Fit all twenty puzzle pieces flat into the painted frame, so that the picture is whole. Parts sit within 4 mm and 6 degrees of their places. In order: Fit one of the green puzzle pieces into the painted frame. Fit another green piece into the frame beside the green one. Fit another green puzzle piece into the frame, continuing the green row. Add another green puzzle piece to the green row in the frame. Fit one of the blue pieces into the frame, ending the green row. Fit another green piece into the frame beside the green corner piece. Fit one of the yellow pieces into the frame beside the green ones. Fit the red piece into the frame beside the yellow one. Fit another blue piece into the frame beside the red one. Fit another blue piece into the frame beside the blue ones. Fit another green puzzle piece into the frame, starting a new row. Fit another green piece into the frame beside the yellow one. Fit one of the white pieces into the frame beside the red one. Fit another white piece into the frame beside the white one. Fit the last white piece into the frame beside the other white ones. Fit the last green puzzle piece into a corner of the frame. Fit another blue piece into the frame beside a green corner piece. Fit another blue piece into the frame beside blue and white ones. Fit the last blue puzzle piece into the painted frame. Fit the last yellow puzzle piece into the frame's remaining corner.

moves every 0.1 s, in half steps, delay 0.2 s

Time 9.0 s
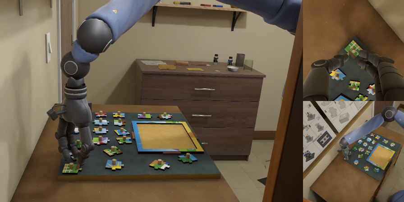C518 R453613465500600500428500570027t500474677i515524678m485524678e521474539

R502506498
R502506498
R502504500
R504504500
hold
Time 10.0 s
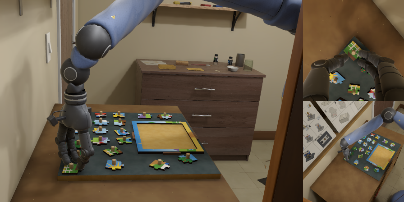C518 R453617465500600500428500570026t500474677i515523678m485524678e520478539

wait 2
Ri500501500
hold
R504496498t500505500i500496500m500495500
hold
R502494498t500505500i500496500m500495500
R502496496t500505500i500495500m500495500
Rt500505500m500495500
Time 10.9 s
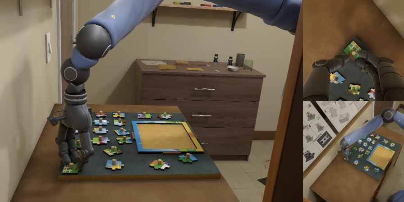C518 R453616465500600500428500570020t500478677i515521678m485520678e520478539

R502498496t500505500i500496500m500495500
Rt500505500i500495500m500495500
Rt500505500m500495500
Rt500505500i500495500m500495500
Rt500505500i500495500m500495500
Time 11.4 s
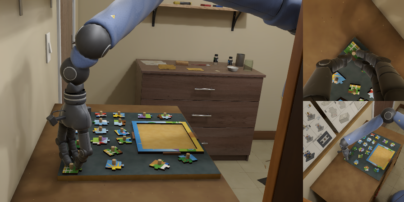C518 R453616464500600500428500570007t500485677i515515678m485514678e520478539

Rt500501500i500499500m500499500
Rt500501500i500499500m500499500
Rt500501500i500499500m500499500
hold
R502494498
R502488498m500499500
R504478500500502500500t500501500i500499500
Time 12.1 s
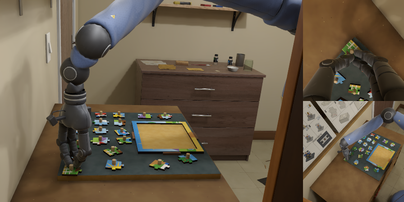C518 R453616464500600500428500570000t500491677i515510678m485508678e520478539

R508468504500504500500
R518462516500516500500m500499500
R537462535500536500500i500499500
R557470557500556500500
R575482577500576498500t500501500
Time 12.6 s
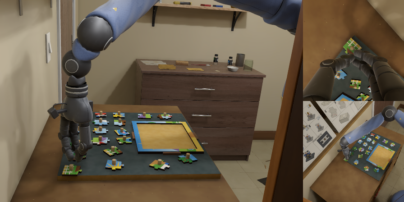C518 R455611465500600500432500573000t500492677i515509678m485507678e520474542

R586492586500588498500
R588498590500590498500
R588500588500590498500e498520620
R588500586502592496500e504520612
R586498586502592496500e508524610
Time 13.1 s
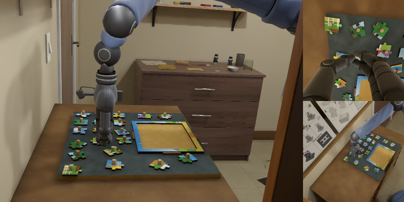C518 R473606485499600499493501600000t500492677i515509678m485507679e518472574

R584500588500590496500e514526610
R582500590500590498500
R584500590502590498500
R584498590502590496500
R584500592502592496500e532522601
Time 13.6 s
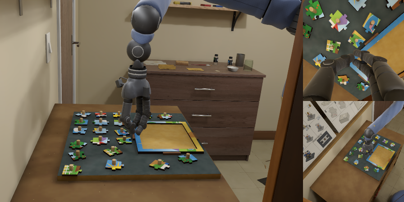C518 R495606509499600499569501572000t500492677i515509678m485507679e521476605

R584500594500594498500e540520603
R584500598500596498500e548518607
R584502600500594496500e554522607
R580504595502590496500e554522599
R576506587502582496500e556520593
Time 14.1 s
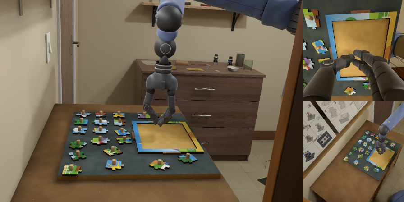C518 R517606535499600499600501495000t500492677i515509678m485507679e531481634

R557512567502562498500
R539514543502542498500
R520516520502522498500
R508514506
R502508500500502500500
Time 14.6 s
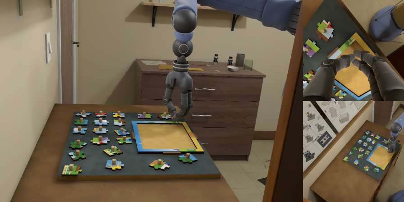C518 R533609555500600499577500436000t500492677i515509678m485507679e543486655

R502502498
hold
hold
R502498498
hold
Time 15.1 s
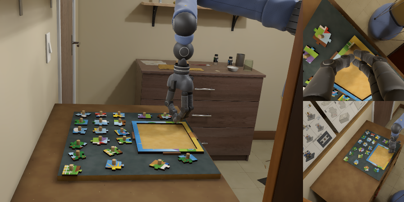C518 R534611556500600499574500433000t500492677i515509678m485507679e544488656

hold
R502498498
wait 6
R502490498
R502484498t500498500i500502500m500502500
R500474494t500491500i500507500m500508500
R494466488t500486500i500512500m500513500
R479464472t500487500i500511500m500512500
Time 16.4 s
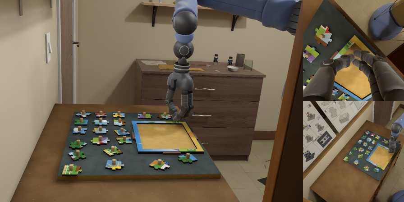C518 R534610556500600499574500433000t500491677i515509678m485508678e544487656

R465470457e477456452
R457482447e469446435
R457488447e471466441
R471494463500500500500
R486496480
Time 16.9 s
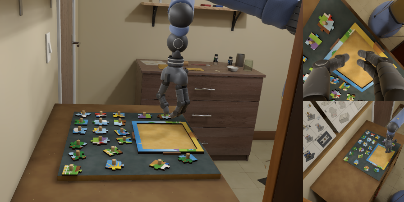C518 R527603548500600500574500433021t500477677i515521678m485521678e539477647

R496496494
hold
hold
R502498496
hold
